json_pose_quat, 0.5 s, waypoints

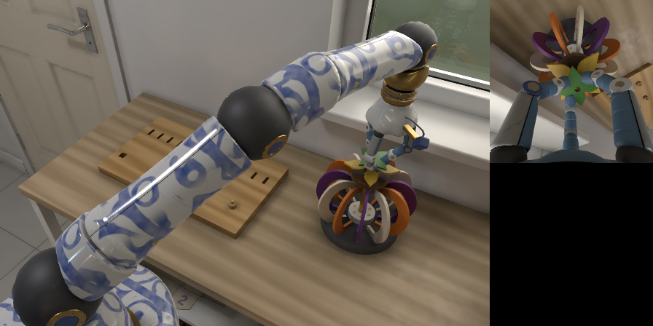R 619 -261 206, 1 3 -100, -32 95 3, 22, tips 0 -10 145, 20 11 145, -21 10 146. Base. Camera -85 -388 816, 62 39 -68, 52 -86 -2
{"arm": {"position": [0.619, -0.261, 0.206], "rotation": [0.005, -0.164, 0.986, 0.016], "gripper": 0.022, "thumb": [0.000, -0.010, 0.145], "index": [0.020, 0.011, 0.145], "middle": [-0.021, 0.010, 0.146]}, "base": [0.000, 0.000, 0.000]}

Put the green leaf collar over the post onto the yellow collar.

{"arm": {"position": [0.618, -0.262, 0.198], "rotation": [0.004, -0.170, 0.985, -0.015], "gripper": 0.007, "thumb": [0.000, -0.003, 0.142], "index": [0.010, 0.007, 0.141], "middle": [-0.009, 0.003, 0.140]}}
